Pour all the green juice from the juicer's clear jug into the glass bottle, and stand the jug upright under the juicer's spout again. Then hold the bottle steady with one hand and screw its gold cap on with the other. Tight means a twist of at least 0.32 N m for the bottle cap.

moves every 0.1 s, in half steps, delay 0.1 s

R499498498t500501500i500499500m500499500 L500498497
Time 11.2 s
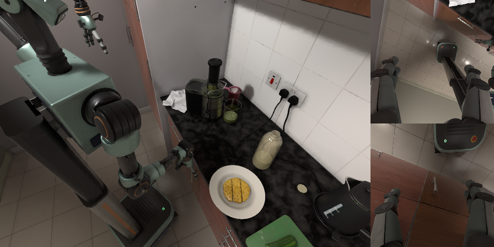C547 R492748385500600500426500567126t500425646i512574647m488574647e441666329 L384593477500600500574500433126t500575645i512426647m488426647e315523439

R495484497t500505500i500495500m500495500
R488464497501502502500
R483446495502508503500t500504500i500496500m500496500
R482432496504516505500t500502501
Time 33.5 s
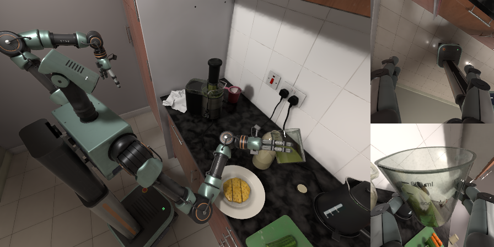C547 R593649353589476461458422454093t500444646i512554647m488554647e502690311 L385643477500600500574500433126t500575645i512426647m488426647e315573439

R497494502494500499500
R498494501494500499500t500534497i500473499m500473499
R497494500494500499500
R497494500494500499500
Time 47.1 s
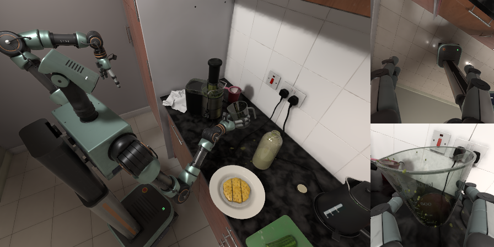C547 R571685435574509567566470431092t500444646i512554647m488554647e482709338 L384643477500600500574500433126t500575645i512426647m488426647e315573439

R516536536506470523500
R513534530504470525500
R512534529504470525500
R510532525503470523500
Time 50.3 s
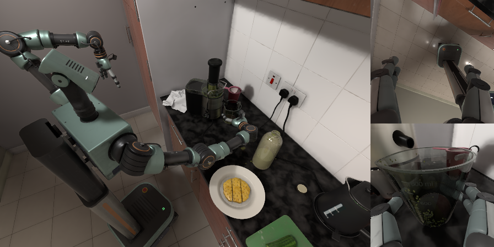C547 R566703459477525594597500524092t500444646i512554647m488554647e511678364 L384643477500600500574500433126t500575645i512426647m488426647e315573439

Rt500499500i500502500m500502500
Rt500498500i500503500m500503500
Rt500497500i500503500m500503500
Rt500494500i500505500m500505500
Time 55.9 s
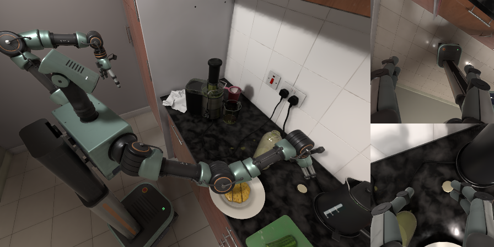C547 R625688350547588503509499400074t500454646i512545647m488545647e525660329 L385643477500600500574500433126t500575645i512426647m488426647e315573439

R493558452488522504500
R496546465490514503500
R500534477493508501500
R500520490496504501500
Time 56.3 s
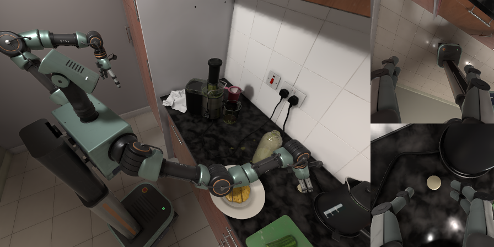C547 R625699341544589490495491401074t500454646i512545647m488545647e523664328 L385643477500600500574500433126t500575645i512426647m488426647e315573439

R499508496
hold
hold
hold
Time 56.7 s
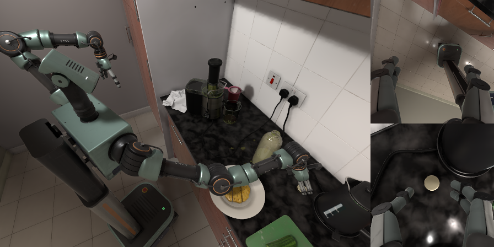C547 R625702340543589488494490401074t500454646i512545647m488545647e523664329 L385643477500600500574500433126t500575645i512426647m488426647e315573439

hold
hold
R496496501
hold
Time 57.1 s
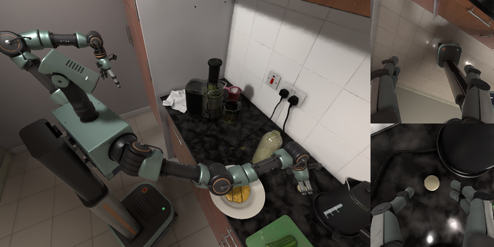C547 R625701340543589488494490401074t500454646i512545647m488545647e523664329 L385643477500600500574500433126t500575645i512426647m488426647e315573439

hold
hold
R503510498t500508500i500492500m500492500
R510524497t500512500i500488500m500488500
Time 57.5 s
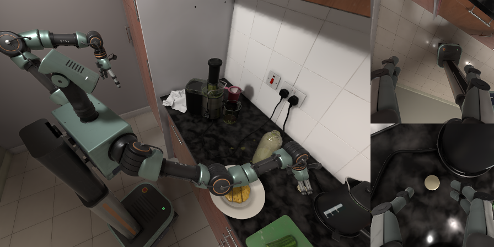C547 R625702340543589488494490401074t500454646i512545647m488545647e523664329 L384643477500600500574500433126t500575645i512426647m488426647e315573439

R516532498i500488500
R516534498t500512500i500488500m500488500
R515530496t500505500i500496500m500496500
R509524495t500505499i500497499m500496499
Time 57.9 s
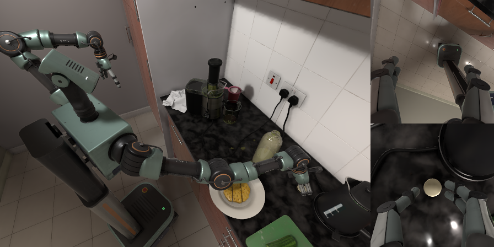C547 R629710339543590488494490401045t500469646i512530647m488531647e525660335 L385643477500600500574500433126t500575645i512426647m488426647e315573439

R506516498t500503500i500496500m500496500
R502508499t500505500i500495500m500495500
Rm500495500
Rt500502500i500499500m500498500
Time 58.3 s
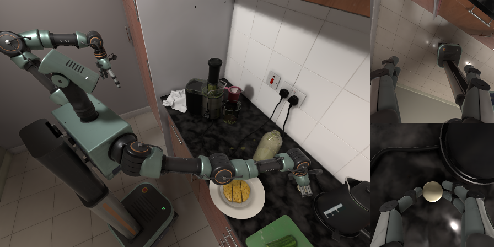C547 R630712339543589488494490401039t500472646i512527647m488528647e526658337 L384643477500600500574500433126t500575645i512426647m488426647e315573439

Rt500505499i500497499m500496499
Rt500508497i500495498m500494498
R496500498t500509497m500493498
R488500497502502503500t500509498i500495499m500492498
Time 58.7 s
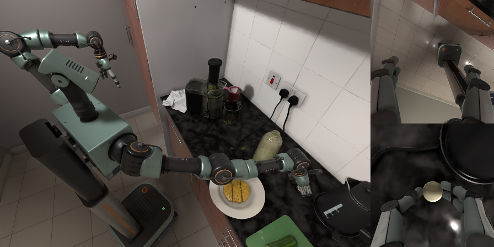C547 R630712339543589488494490401034t500474645i512523646m488527647e526658337 L384643477500600500574500433126t500575645i512426647m488426647e315573439

R475500497502500506500t500505499i500499500m500493498
R463500498501498512500t500505499i500499500m500491498
R457500501504498518500t500506499
R452500500506500523500t500507498i500498500m500490498
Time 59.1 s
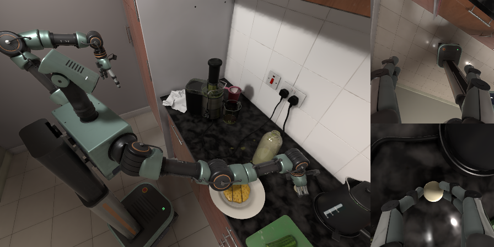C547 R625712339538592490495491401033t500475645i512521645m488528647e524663333 L384643477500600500574500433126t500575645i512426647m488426647e315573439

R446500499505498526500
R444502500506498531500
R446504499508498532500
R452506500506500531500
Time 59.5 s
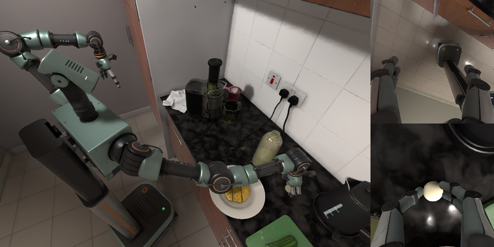C547 R613712339518598494497495400033t500474645i512521645m488527647e524662331 L384643477500600500574500433126t500575645i512426647m488426647e315573439

R457508501505500526500
R463508501506500523500
R469510499505500519500
R480510500503500513500
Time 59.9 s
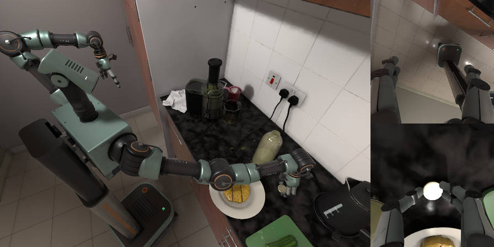C547 R607712339504600497498497400033t500474645i512522644m488526647e525659332 L384643477500600500574500433126t500575645i512426647m488426647e315573439

hold
hold
R491510502t500507498i500499501m500494498
Rt500505499i500501501m500495499
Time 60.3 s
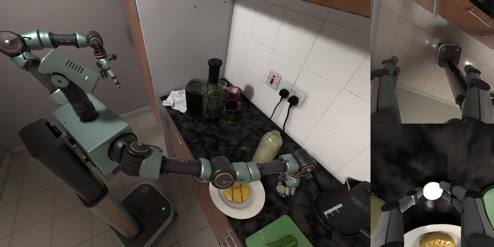C547 R606712339501600497498497400033t500474645i512522644m488526647e526657333 L384643477500600500574500433126t500575645i512426647m488426647e315573439

hold
R491508502t500504499i500500501m500496499
R494502499t500501500i500500501m500499500
R498498497t500499500m500501500
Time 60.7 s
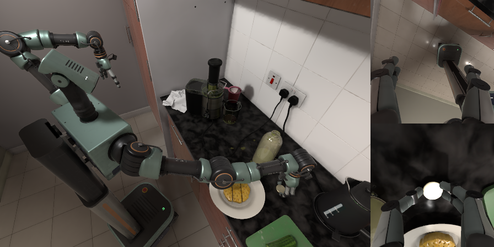C547 R605712339501600497498497400034t500473645i512522644m488527647e526657333 L384643477500600500574500433126t500575645i512426647m488426647e315573439

R496496498t500498500i500502500m500502500
R497498500t500497500i500504501m500504500
R496502498t500496500i500505500m500505500
R497504500t500493500i500510502m500505500
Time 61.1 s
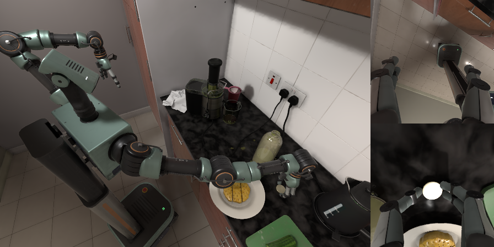C547 R605712338500600498498498400039t500471645i512524645m488529647e526657333 L385643477500600500574500433126t500575645i512426647m488426647e315573439

R494504499t500495500m500504500
R496504501
Ri500503501
Ri500502500
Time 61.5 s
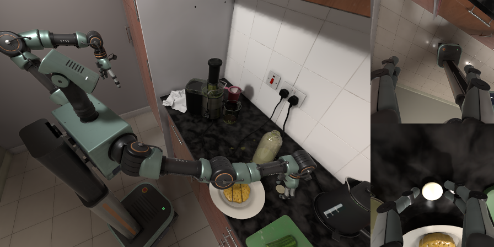C547 R605713338500600498498498400050t500466645i512532646m488533647e526657333 L385643477500600500574500433126t500575645i512426647m488426647e315573438

hold
Rt500499500i500501500
Rt500504500i500496500m500496500
Rt500505500m500495500
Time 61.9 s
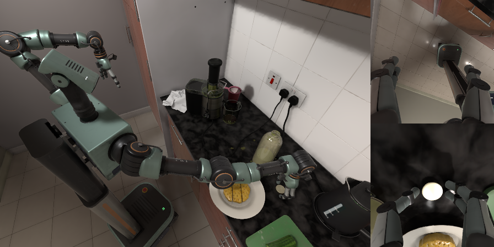C547 R605713338500600498498498400051t500466645i512533646m488533647e526657333 L384643477500600500574500433126t500575645i512426647m488426647e315573439

R497500500i500495500m500495500
Rt500505500i500495500m500495500
Rt500505500i500495500m500495500
Rt500505500i500495500m500495500
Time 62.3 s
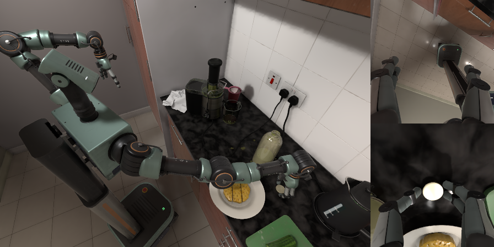C547 R605713339500600498498498400041t500470645i512528646m488528647e526657333 L384643477500600500574500433126t500575645i512426647m488426647e315573439

Rt500505500i500495500m500495500
Rt500501500i500495500m500500499
Rt500505499i500497500m500496499
Rt500516495i500490497m500488497
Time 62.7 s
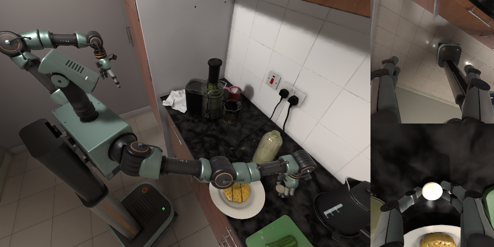C547 R605713339500600498498498400037t500471646i512524647m488526647e526657333 L384643477500600500574500433126t500575645i512426647m488426647e315573439

Rt500526490i500483494m500480494
Rt500529488i500480492m500478492
Ri500480492m500477492
Ri500480493
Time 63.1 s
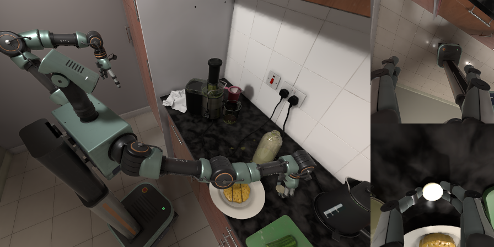C547 R605713339500600498498498400033t500474645i512523646m488525646e526657333 L384643477500600500574500433126t500575645i512426647m488426647e315573439

hold
hold
hold
hold
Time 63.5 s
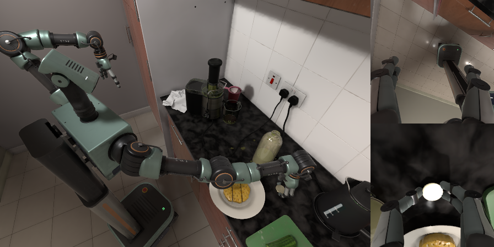C547 R605713339500600498498498400033t500474645i512523646m488525646e526657333 L384643477500600500574500433126t500575645i512426647m488426647e315573439

hold
R497490500
R497480500
R499472498t500522492i500485495m500481494
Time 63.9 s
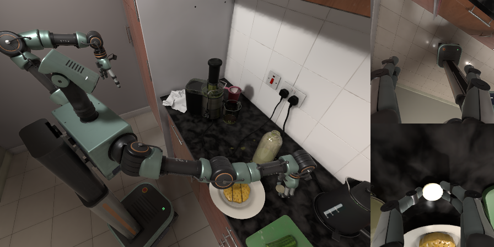C547 R605712339500600498498498400033t500474645i512523646m488525646e526657333 L385643477500600500574500433126t500575645i512426647m488426647e315573439

R496470498t500519494i500487496m500483495
R497478500
hold
R497496500
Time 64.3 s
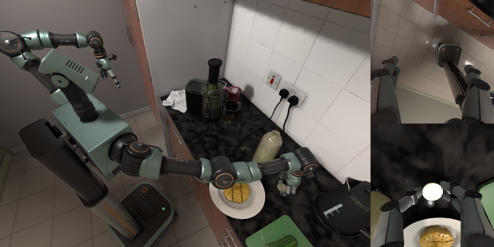C547 R605708338500600498498498400033t500473645i512523646m488525646e526656332 L384643477500600500574500433126t500575645i512426647m488426647e315573439

hold
hold
hold
R497492500 L497494500
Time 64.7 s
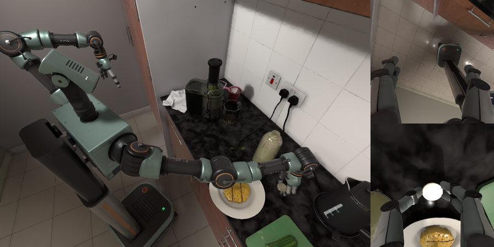C547 R605708338500600498498498400033t500473645i512523646m488525646e526656332 L385643477500600500574500433126t500575645i512426647m488426647e315573439

R497484500e501486502 L497486500e503486500
R497474500e501476502 L497478500e500476503
R497466500e500466500 L496470498e501468504
R494460499e501462502 L494462499e501460502
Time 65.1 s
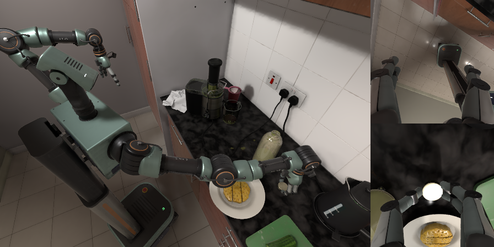C547 R605703338500600498498498400033t500473645i512523646m488525646e526652332 L385638477500600500574500433126t500575645i512426647m488426647e315569438

R496450498e501454502 L497452500e503454498
R497446500e501452502 L497446500e507450492
R497446500e501452502 L497446500e507450492
R497452500e501456502 L497454500e504454499
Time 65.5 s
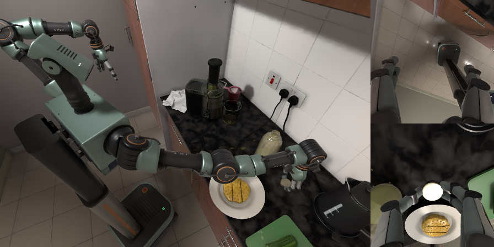C547 R605694338500600498498498400033t500473645i512523646m488525646e526645332 L384629477500600500574500433126t500575645i512426647m488426647e316561438

R497456500e501458502 L497458500e501458502
R496456501e501456502 L497458500e501458502
R496454501e501456502 L497456500e501456502
R497452500e501454502 L497454500e503454500
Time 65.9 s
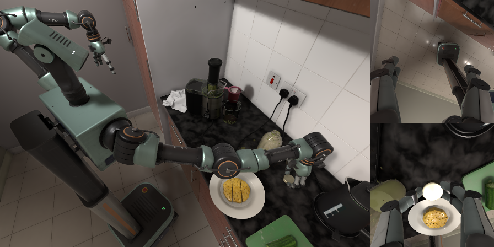C547 R605685339500600498498498400033t500473645i512523646m488525646e526636332 L385620477500600500574500433126t500575645i512426647m488426647e316552437

R496456498e501456502 L496458498e501456502
R496456498e501456502 L496456498e501456502
R497456500e501456502 L497458500e501456502
R497454500e501456502 L497456500e503456500
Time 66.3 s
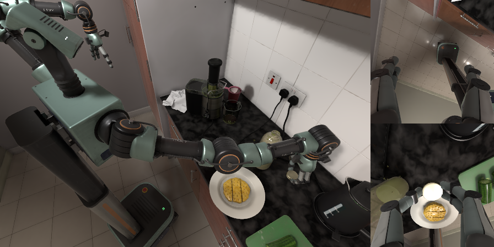C547 R605676338500600498498498400033t500473645i512523646m488525646e526626332 L385610477500600500574500433126t500575645i512426647m488426647e316543437

R497454500e501456502 L497458500e501456502
R496454498e501456502 L496456501e503456500
R496458498e501458502 L496460498e501458502
R497456500e501458502 L496458498e501458502
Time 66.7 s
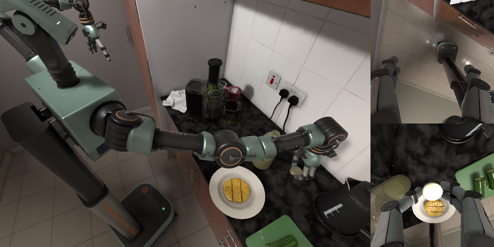C547 R605666338500600498498498400033t500473645i512523646m488525646e526617332 L385601477500600500574500433126t500575645i512426647m488426647e316533437

R496456501e501456502 L497458500e503456500
R496454501e500456503 L497456500e502456503
R497456500e501456502 L497458500e501456502
R497454500e501456502 L496456501e503458500
